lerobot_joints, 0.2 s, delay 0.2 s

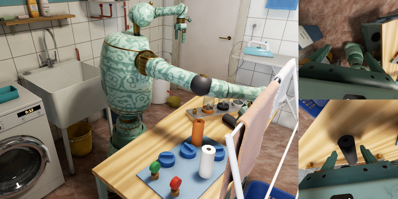R joints 93 67 -97 56 -96 105 -144, 483 -524 908, -5 39 -92, -99 -12 0, 72. L joints 140 43 -111 93 160 -119 87, 484 246 1168, 0 0 -100, 0 -100 0, 110. Torso joints 297. Base. Camera -250 -1245 1539, 27 84 -47, 95 -31 -1
{"right_j1.pos": 92.6, "right_j2.pos": 67.2, "right_j3.pos": -96.6, "right_j4.pos": 55.6, "right_j5.pos": -96.0, "right_j6.pos": 104.6, "right_j7.pos": -144.4, "right_grip.pos": 65, "left_j1.pos": 139.8, "left_j2.pos": 43.1, "left_j3.pos": -111.0, "left_j4.pos": 93.4, "left_j5.pos": 159.7, "left_j6.pos": -119.3, "left_j7.pos": 87.1, "left_grip.pos": 100, "t1.pos": 296.5, "forward.pos": 0.0, "left.pos": 0.0, "turn_left.pos": 0.0}

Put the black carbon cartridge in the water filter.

{"right_j1.pos": 88.3, "right_j2.pos": 67.0, "right_j3.pos": -95.3, "right_j4.pos": 57.9, "right_j5.pos": -93.4, "right_j6.pos": 99.0, "right_j7.pos": -141.1, "right_grip.pos": 65, "left_j1.pos": 139.8, "left_j2.pos": 43.2, "left_j3.pos": -111.0, "left_j4.pos": 93.4, "left_j5.pos": 159.7, "left_j6.pos": -119.3, "left_j7.pos": 87.1, "left_grip.pos": 100, "t1.pos": 296.5, "forward.pos": 0.1, "left.pos": 0.0, "turn_left.pos": 0.0}
